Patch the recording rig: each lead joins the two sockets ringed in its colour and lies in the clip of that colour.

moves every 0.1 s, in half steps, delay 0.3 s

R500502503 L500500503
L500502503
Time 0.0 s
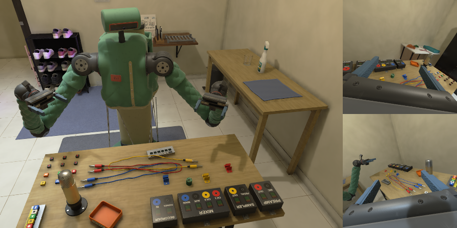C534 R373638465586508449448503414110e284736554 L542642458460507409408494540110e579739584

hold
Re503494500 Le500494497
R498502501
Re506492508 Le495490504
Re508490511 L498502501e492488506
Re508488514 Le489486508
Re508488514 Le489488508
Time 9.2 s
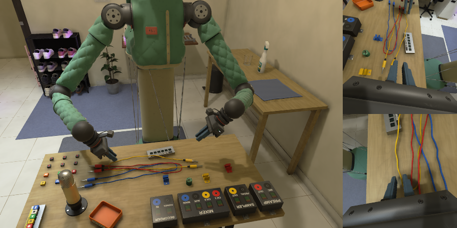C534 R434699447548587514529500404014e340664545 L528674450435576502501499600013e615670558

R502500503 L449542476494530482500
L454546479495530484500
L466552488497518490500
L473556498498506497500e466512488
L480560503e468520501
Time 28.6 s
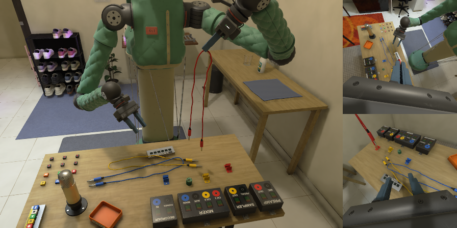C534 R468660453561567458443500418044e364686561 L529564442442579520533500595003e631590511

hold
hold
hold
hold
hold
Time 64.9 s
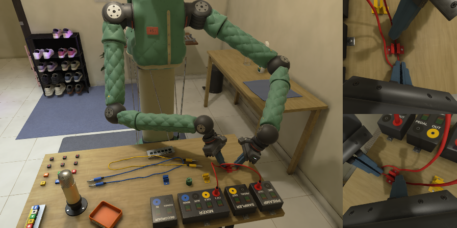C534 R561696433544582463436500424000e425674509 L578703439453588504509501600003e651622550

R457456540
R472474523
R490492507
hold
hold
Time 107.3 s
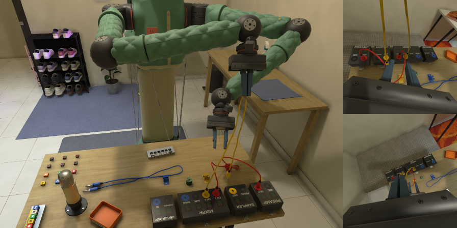C534 R561594413499585447400500502003e439573459 L555658419485562423402500520030e651570531

R498518491 L532510466503524500506e495482494
R499516486 L507514460503522500500e481486472
R501510484 L490518460502520499509e472492459
R501512484 L485542474502512499500e472516459
R502498483 L489546486e476528471
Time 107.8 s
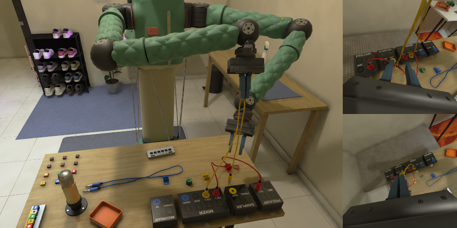C534 R562597412499585447400500502003e439574459 L564660411470564429408500539030e655570536

R504502485 L495558496e480542477
R502494486 L496552498497500500505e482536479
R500504493 L497564502e480546480
L496556501500500500500e481540482
R496498501 L496530501e485520484
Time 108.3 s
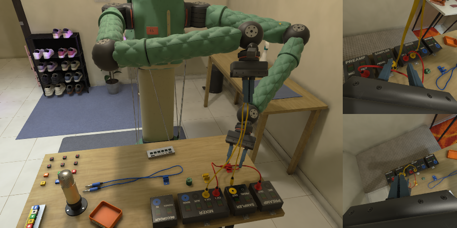C534 R563598407499585447400500502003e441575459 L562673406466564431410500544044e651579531

L496516505e488512487
hold
hold
hold
hold
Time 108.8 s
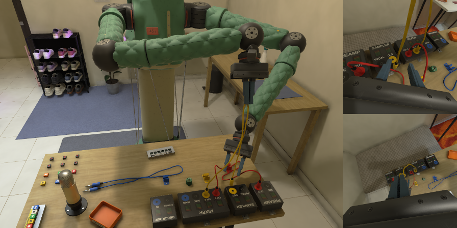C534 R563598406499585447400500502003e441574459 L562680406466564431410500544044e650585531

hold
hold
hold
hold
hold
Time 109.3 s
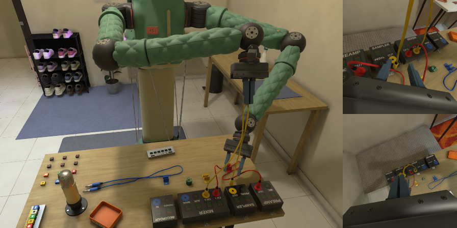C534 R563598407499585447400500502003e441574459 L562680406466564431410500544044e650585531

hold
L501520492494500499490e490532493
L506538481492500499500e487568500
L502544479494500499500e481570494
L496534481e477554490
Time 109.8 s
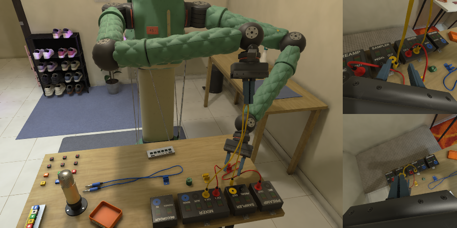C534 R563598407499585447400500502003e441574459 L562682405466563430410501544044e650588531

L493520490e480526483
L494508499
hold
L498500504500500500466
hold
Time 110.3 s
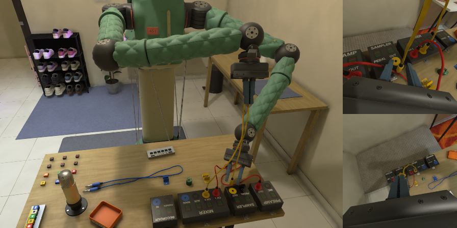C534 R563598407499585447400500502003e441574459 L562689401467561429410502544034e648600532

hold
hold
hold
hold
L497498502
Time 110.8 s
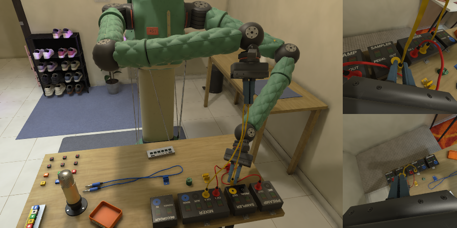C534 R563598407499585447400500502003e441574459 L562689401467561429410502544013e648600532

R498498497 L497482502498500501500
R497496492 L500466503498500504500
R497494492 L500460503498500504500
R497494492 L497462500498500504500
R497496492 L494476485
R497496492 L496490471498500501500e474478459
